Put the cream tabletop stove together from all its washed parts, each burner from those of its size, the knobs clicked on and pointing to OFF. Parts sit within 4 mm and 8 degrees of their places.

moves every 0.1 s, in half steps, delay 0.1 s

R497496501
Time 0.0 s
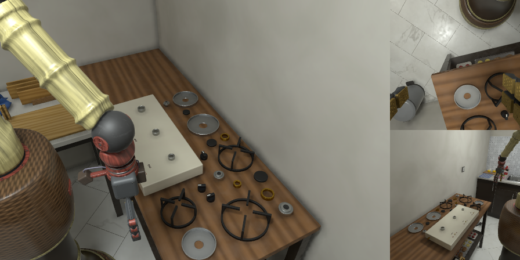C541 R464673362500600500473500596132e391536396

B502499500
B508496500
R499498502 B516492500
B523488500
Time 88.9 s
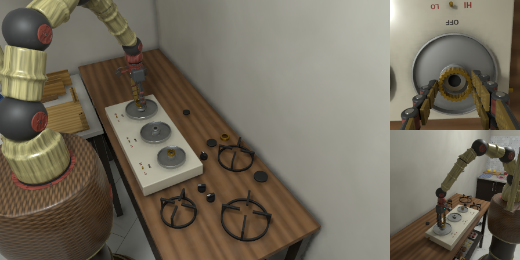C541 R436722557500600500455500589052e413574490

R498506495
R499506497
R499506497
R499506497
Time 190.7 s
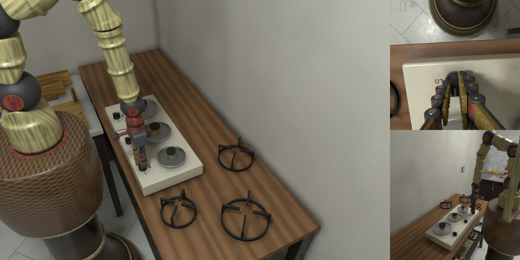C541 R451729460500600500456500590011e428558454

R499514497
R499518497
R499524497
R499526497
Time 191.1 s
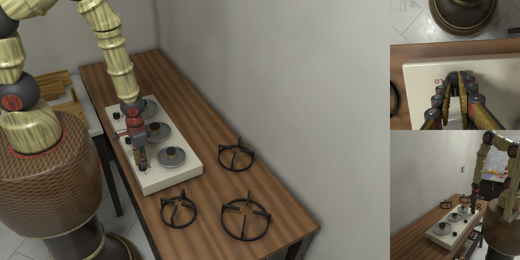C541 R450729460500600500456500590011e428558454

R499498497
hold
hold
hold
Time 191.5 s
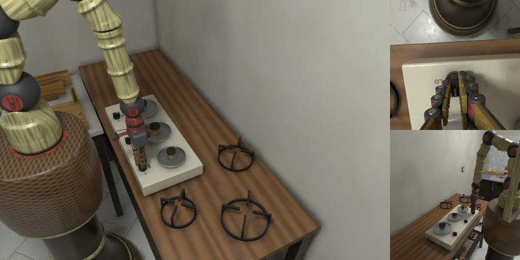C541 R450729460500600500456500590011e428558454

hold
hold
R499496497
R499494497
hold
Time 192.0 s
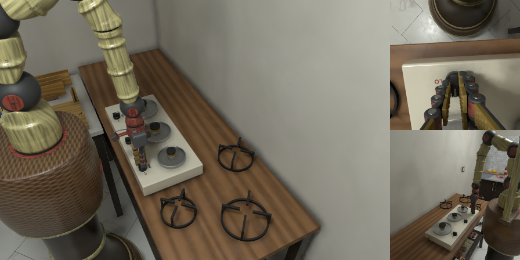C541 R450729460500600500456500590011e428558454

hold
R497496496
hold
hold
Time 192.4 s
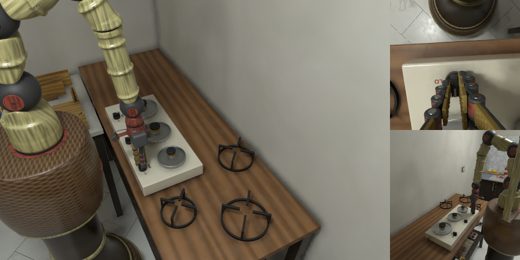C541 R450729460500600500456500590011e428558454

hold
R499498497
hold
hold
hold
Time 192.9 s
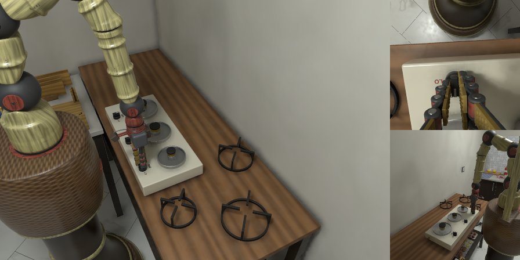C541 R450729460500600500456500590011e428558454

R499498497500500500514
hold
hold
hold
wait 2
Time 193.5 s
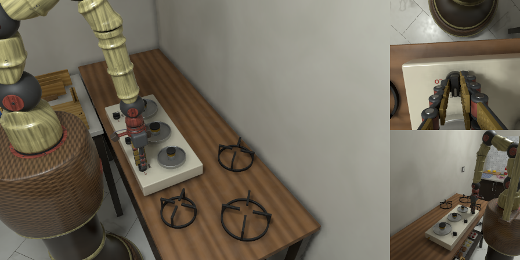C541 R450729460500600500456500590020e428558454

R496492498500500500497
R498474499
R503458495
R514456478500508500500
